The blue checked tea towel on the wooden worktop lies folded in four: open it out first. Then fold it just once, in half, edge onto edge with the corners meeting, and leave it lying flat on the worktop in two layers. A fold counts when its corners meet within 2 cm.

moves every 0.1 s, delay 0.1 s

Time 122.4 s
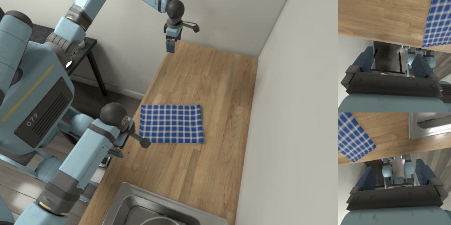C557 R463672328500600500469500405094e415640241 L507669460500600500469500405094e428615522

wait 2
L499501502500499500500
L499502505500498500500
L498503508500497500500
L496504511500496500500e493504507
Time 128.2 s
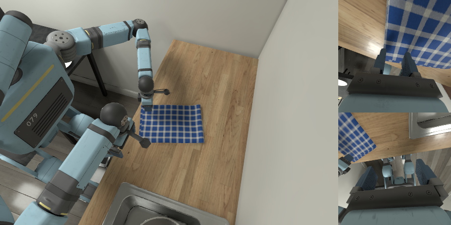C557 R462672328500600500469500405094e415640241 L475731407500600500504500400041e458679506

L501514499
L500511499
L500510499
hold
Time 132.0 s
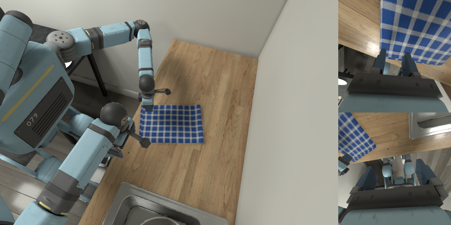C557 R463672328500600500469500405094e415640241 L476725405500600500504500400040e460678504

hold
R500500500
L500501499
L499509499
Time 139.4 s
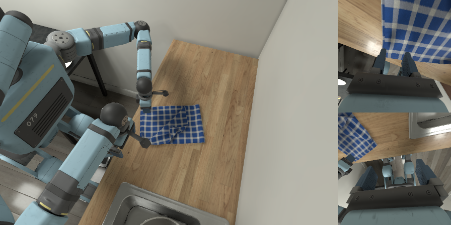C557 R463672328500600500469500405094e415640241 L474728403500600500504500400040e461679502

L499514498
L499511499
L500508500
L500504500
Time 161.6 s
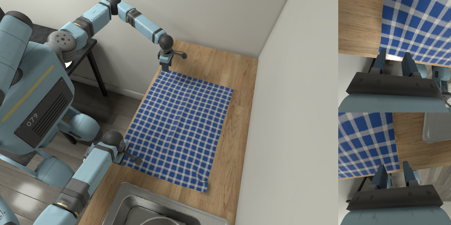C557 R451722331502600499469500405040e417651240 L497722473502600499469500405041e421664537

R491506504 L490506504501500502500
hold
R500500500
hold
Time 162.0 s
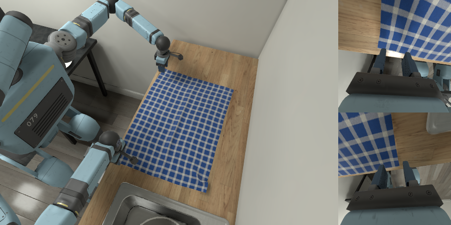C557 R447724333500600500469500405040e417653240 L493724474500600500469500405041e417662538

R500501501 L500501501
R500510507 L502510503500501500500
R500519512 L505520505500502500500
R500521513 L506523505500502500500
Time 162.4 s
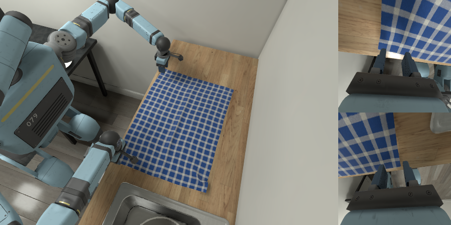C557 R447727334500600500469500405040e418654242 L493727475500600500468500405041e417663538

R500519512 L504519505500502500500
R500515507 L502514503
R499511503 L501510501
R500506500 L500505500
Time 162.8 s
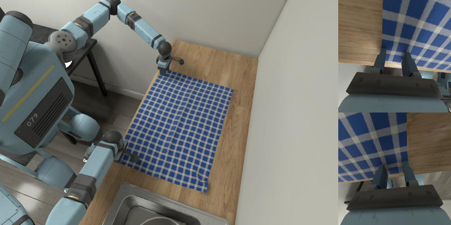C557 R447735339500600500469500405040e421659246 L495735477500600500466500406041e419664537

R500502500
hold
hold
R501501502500500500490
R502501504 L499502500500500500490
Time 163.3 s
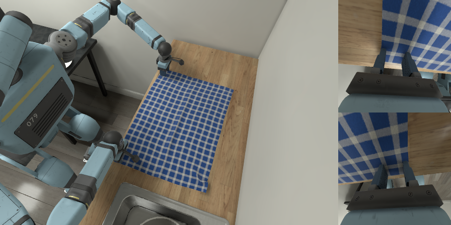C557 R447735339500600500469500405040e422660246 L495735477500600500466500406041e419665537

R502501504 L499502498
R501501502500500500490 L498501495500500500490
R501501503 L498501494500500500490
R502501505500500500490 L498502494500501500490
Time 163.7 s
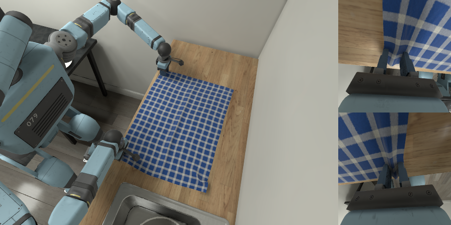C557 R447735340500600500469500405020e422660247 L495735476500600500466500406025e419665537

R503501506 L497502494500500500490
R503501506500500500495 L497501494500500500490
R502501506500500500495e504498506 L498501494500500500493
R502501506 L498502494500500500495
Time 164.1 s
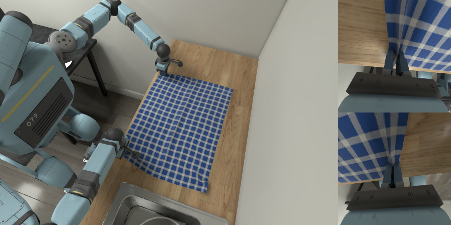C557 R448735342500600500469500405003e424661249 L494735473500600500466500406006e420665537

L499501496
R501498501 L499499499
R500489500 L500489500
R500479500 L500478500
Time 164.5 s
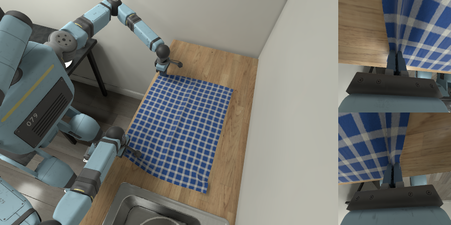C557 R449735344500600500469500405003e425660251 L493735472500600500466500406003e421665537

R500476500 L500476500
R500481500 L500481500
R500489500 L501490500
hold
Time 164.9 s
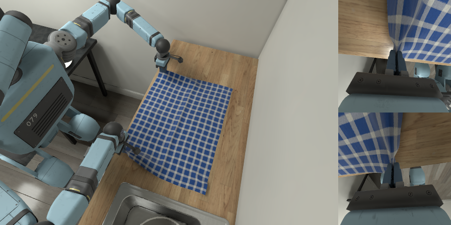C557 R449726344500600500469500405003e424655250 L493726472501600500466500406003e419663537

L500500500
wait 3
R497487501499500498500 L496487502499500498500
R493472503499500496500 L492472504498500496500
R489460504498500494500 L487460506498499494500
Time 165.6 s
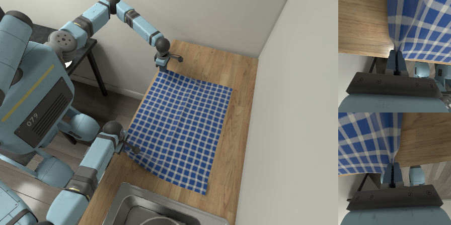C557 R448724344501600499469500405003e424653250 L493724472501600500466500406003e418662538

R487453504497500493500e495464500 L485453507497499493500
R487451504497500493500 L485451507497499493500
R488450504497500493500 L485451507497499493500e472492508
R488450504497500493500 L486451506497499493500
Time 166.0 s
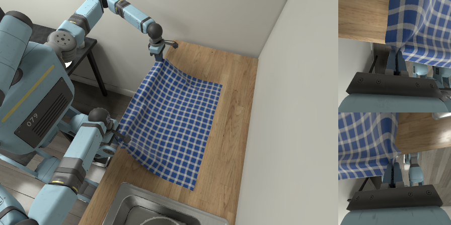C557 R443704345512599496469500405003e422639250 L487704475512599496467500406003e406655542

R488450504497500492500 L487451506497499493500
R488451504497500492500 L487451507498499493500
R489451504498500493500 L487450506497499493500
R489450504498500493500e486465505 L488451505497499493500
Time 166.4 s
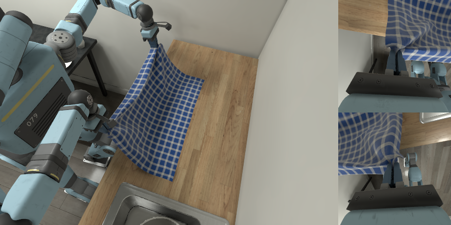C557 R438682347523597492469500405003e418624252 L480682477523597493469500405003e394653544

R489450504497500493500e485464506 L488451504498500493500
R489450504497500493500e484467506 L489450504498500493500
R490450504497500493500e483469506 L490449504497500493500
R490450503497500493500e482470506 L490449504497500493500
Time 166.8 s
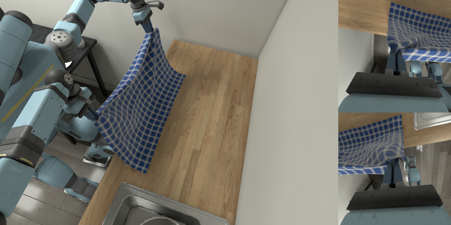C557 R433660349534593489469500405003e411609254 L475660479533594490469500405003e389654545

R490450503498500493500e482472506 L490450504498500493500
R490453503498500494500e483475506 L491454503498500493500
R492459503498500495500e484478507 L492458503498500494500
R495470503498500496500 L494469502498500496500
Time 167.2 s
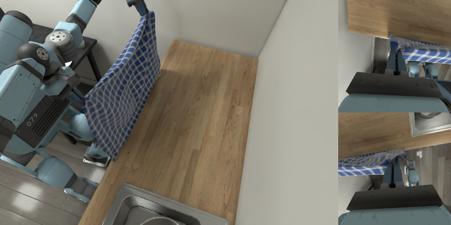C557 R428638350543589486469500405003e403597256 L470638481543589486469500405003e392655545

R496480502499500497500 L496480501499500497500
R498490501 L499490501
hold
hold
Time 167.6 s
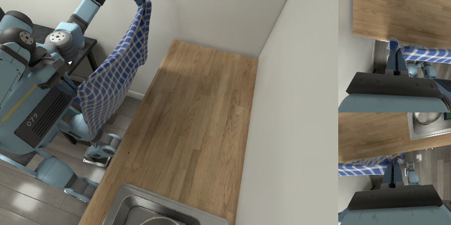C557 R426628351547587485469500405003e399592258 L468628482548587485469500405003e397656544

hold
hold
R501502499 L500502500
R504514498 L503514498
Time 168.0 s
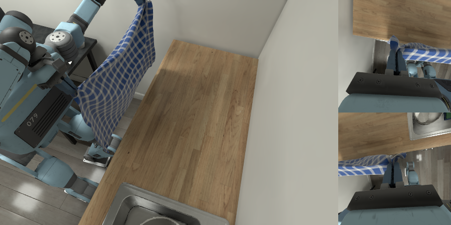C557 R426628351547587485469500405003e399592258 L468628482548587485469500405003e397656544

R508527497 L507527497
R511539496 L511539496e476499504
R514546495 L515546495e477500504
R519547493 L520546494e489499501
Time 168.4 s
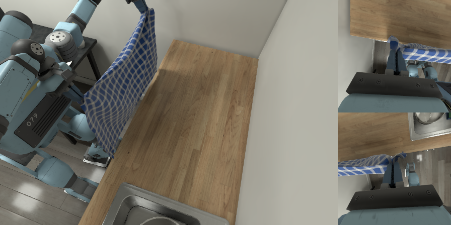C557 R429639350547587485469500405003e403597257 L471639480548587485469500405003e390655545

R525542491 L525542492
R534534488 L533534488500499500500
R540527486500499500500e508520490 L540527485
R544522484 L545522484500499501500
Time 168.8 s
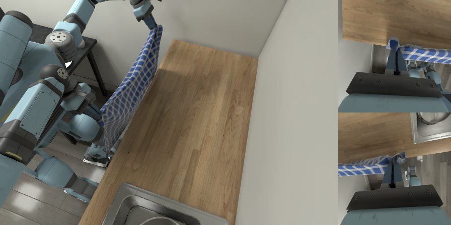C557 R440657346547587485469500405003e410607254 L482657477548587485470500405003e391655545

R546518484500499500500 L546519484
R546517484 L546518484500499500500
R546517484500499500500 L546517484500498500500
R546516484500498500500 L546517484
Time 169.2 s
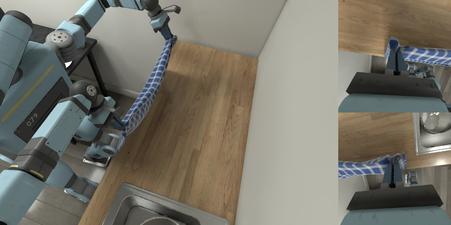C557 R460666340547587485471500404003e413616250 L502666471546587486471500404003e410657541

R546516483 L546517484
R546517483500499500500e507515500 L546517485500499500500
R546516484501499500500e508514503 L546517484e538510477
R547516484501499500500 L546517484500498500500e536510476
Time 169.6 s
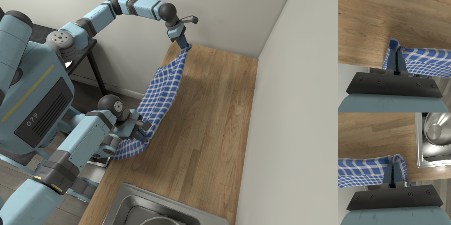C557 R480674333546587486473499404003e416624250 L523674464546588486472500404003e429663533

R547516484 L546516484e535510474
R546517484500499500500 L546517484e533509473
R546517484 L546517484501499500500
R546516484500499500500 L546516484
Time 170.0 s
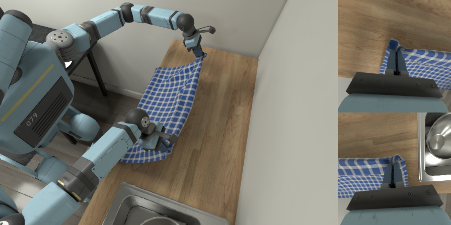C557 R501682327546588487474500403003e421631252 L543682458546588487474499404003e444667522

R546515484500499500500 L546516484500498500500
R541514486 L542515486
R535512488501499500500 L535513488
R526508491 L525508492
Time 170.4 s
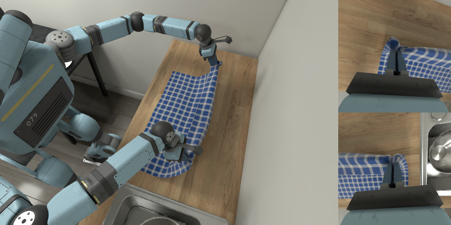C557 R520690320545588488475499403003e426639258 L563690451545589488475500403003e458671508

R516504494 L516504495e510498487
R507500498 L507501498
hold
hold
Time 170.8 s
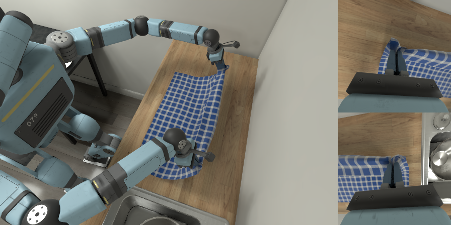C557 R528693318545589489476500403003e429643262 L571693449545588488476500403003e463671501

hold
hold
hold
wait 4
R485506503501501505500 L487506504502501505500
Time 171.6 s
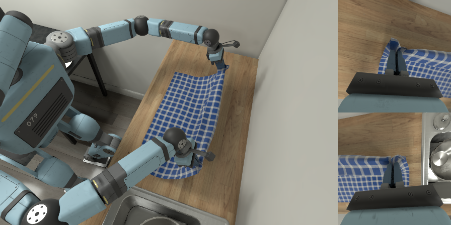C557 R528692318545588489476500403003e429643262 L570692449546588488476500403003e463671501

R469512506503503510500 L472512508503503510500
R457516509504504513500 L460516511504504513500
R451520512505504515500 L454520513505504515500
R451525513505504514500 L454524513505504514500
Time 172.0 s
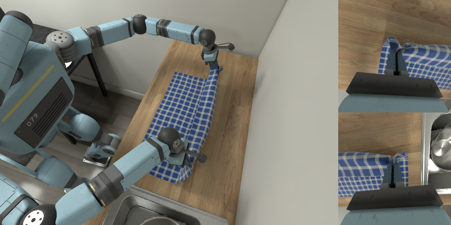C557 R517697320534594490472500404003e427644258 L560697452534594490472500404003e459672506

R453527513504503512500 L456527514504503513500
R457528513503501510500 L458528514503501511500e479501522
R459529514503500509500 L460529514503500509500e478500522
R460530514503500508500 L461530514503500507500e478500521
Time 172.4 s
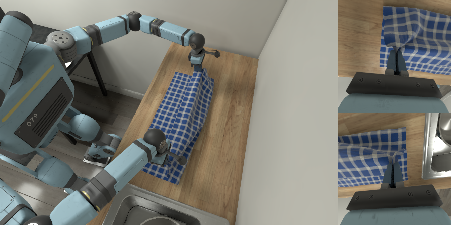C557 R497708325516598495468500405003e424648252 L540708457516599495468500405003e451673515

R462530514503500507500 L462530513502500507500e479500519
R464529514502500507500 L464529513502500507500
R466527512502500506500e500512499 L467526513502500506500
R474521509502500505500 L474520510501500505500
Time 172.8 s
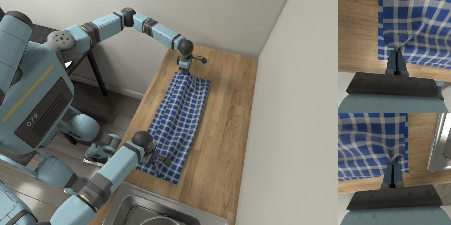C557 R480721331506600498468500405003e423655249 L524721462505600498468500405003e441673524

R482514506501500504500 L482514506501500504500
R491507503 L491508503
R498502501
hold
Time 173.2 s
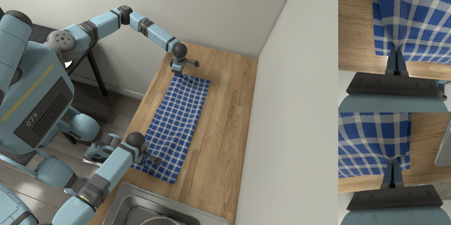C557 R471728333500600499468500405003e423658249 L515728465500600500468500405003e437672527

hold
R500500500
hold
R497502502 L498502502500501500500
R493506506500501500500 L495506504
R492509507 L494509505
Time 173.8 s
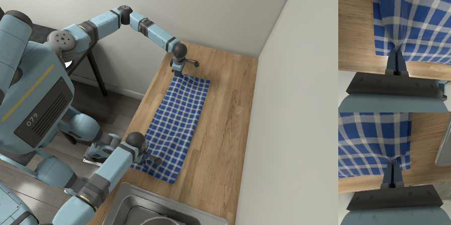C557 R471728334500600500468500405003e423658249 L515728466500600500468500405003e437672527

R495509506 L495510502
R498509504 L497510499
R499510503 L498509498
R500508502 L498507498
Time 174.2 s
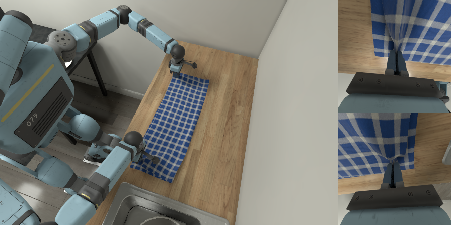C557 R468732336500600499467499405003e424660250 L513732467500600500468500405003e435672528

hold
hold
hold
R500503500 L500502500
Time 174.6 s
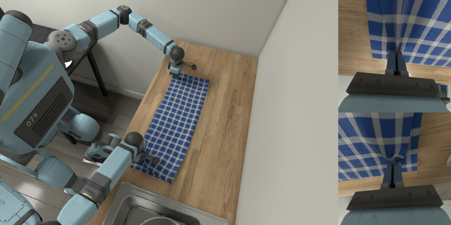C557 R468734337500600500467500405003e424662251 L512734466500600500468500405003e435673528

R500505500 L501505500
hold
R500501500500500500508 L500501500500500500508
R498500497 L501501503
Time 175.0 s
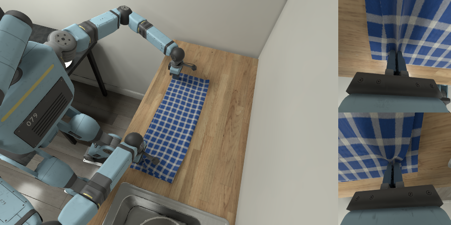C557 R468735337500600499467500405003e424662251 L513735466500600500468500405003e435673528

R497500494500500500519 L502501506500500500516
R497500492 L503501508
R498501492500500500511 L503501508500500500511
R498501492 L503501509
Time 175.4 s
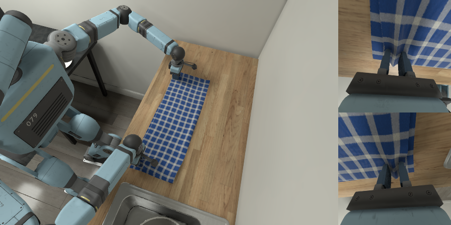C557 R467735334500600500468500405031e423662249 L513735469500600500468500405032e435673528

R497500493500500500511 L503501509500500500511
R497500493 L504501509
R498501493 L504501508
R499500495
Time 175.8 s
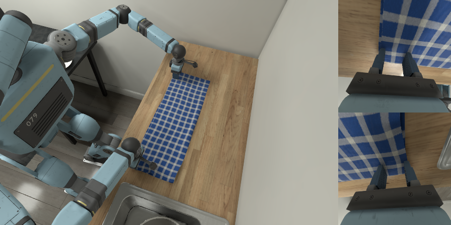C557 R466735331500600500468500405044e421662246 L515735472500600500468500405044e434673529

hold
hold
hold
R500486500 L500486501
R499470500500500500510 L499471502500500500510
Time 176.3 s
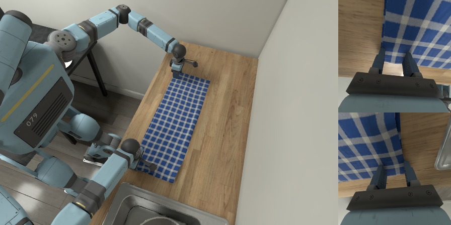C557 R466735330500600500468500405044e421662245 L515735473500600500468500405044e434672529

R493459499 L496458506
R487454497500500500521e491474490 L492453510500500500520
R484455496e489473489 L490454513
R484460497500500500505e489477490 L490460513500500500505
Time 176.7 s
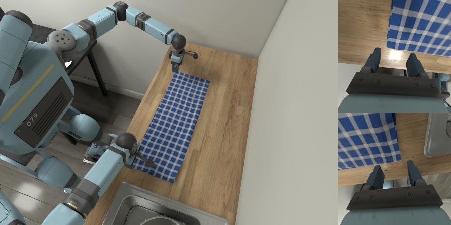C557 R463719329500600500467500405065e418653242 L513719475500600500468500405066e430668532

R487470497e491482493 L493470511
R492479498 L495479507
R496490499 L498490503
hold
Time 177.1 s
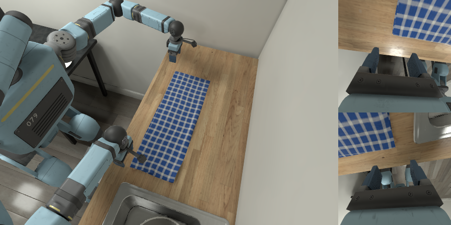C557 R457705328501600500468500405070e414645238 L510705480500600500468500405071e426665534

hold
R501500500 L500501500
hold
hold
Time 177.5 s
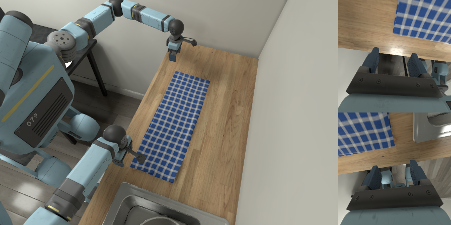C557 R457704328500600500467500405070e414644238 L510704480500600500468500405071e425664534

hold
hold
hold
hold
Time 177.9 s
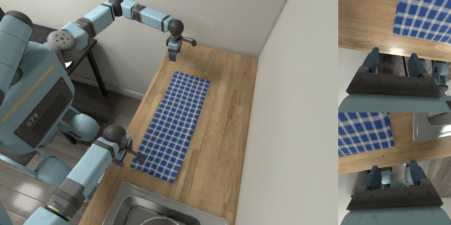C557 R457704328500600500467500405070e414644238 L509704480500600500468500405071e425664534

hold
hold
hold
hold
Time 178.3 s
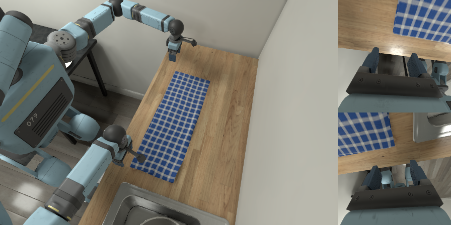C557 R457704328500600500467500405070e414644238 L509704480500600500468500405071e425664534

done
